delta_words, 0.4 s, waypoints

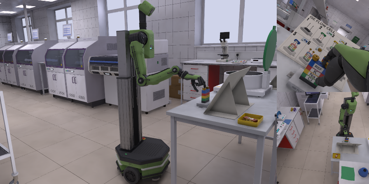R 434 336 1560, 39 90 -21, 73 -44 -53, 27, tips 15 17 125, 15 75 125, 6 43 74, -10 40 66. Base. Camera 456, -1 22 98, 100 4 0

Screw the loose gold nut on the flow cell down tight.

R right 7 down 1 near 28 tipnear 1 cw 2 tipleft 1 open 1t500500500i500501500m500500500r500500500 B500500500
